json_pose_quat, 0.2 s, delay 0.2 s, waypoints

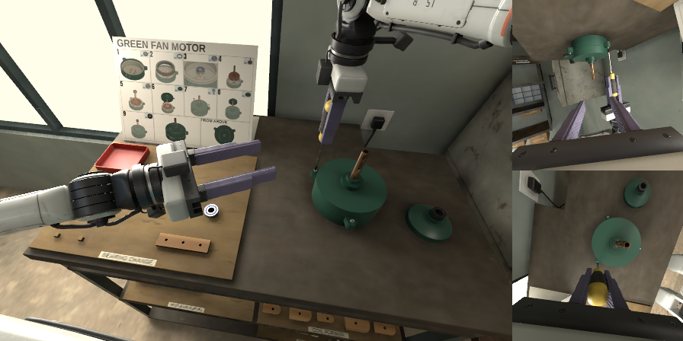R 593 -49 179, 0 0 -100, -99 -13 0, 29. L 437 70 224, 54 -84 -6, 84 54 0, 60. Base. Head 12 49. Camera 147 17 533, 64 14 -75, 21 -98 0
{"right": {"position": [0.593, -0.049, 0.179], "rotation": [0.001, -0.752, 0.660, 0.000], "gripper": 0.029}, "left": {"position": [0.437, 0.070, 0.224], "rotation": [0.600, 0.349, 0.640, -0.329], "gripper": 0.060}, "base": [0.000, 0.000, 0.000], "head": [0.210, 0.851]}

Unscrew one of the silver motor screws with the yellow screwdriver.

{"right": {"position": [0.593, -0.050, 0.172], "rotation": [0.001, -0.791, 0.612, -0.002], "gripper": 0.000}, "left": {"position": [0.437, 0.069, 0.224], "rotation": [0.599, 0.345, 0.642, -0.331]}, "base": [0.000, 0.000, 0.001]}
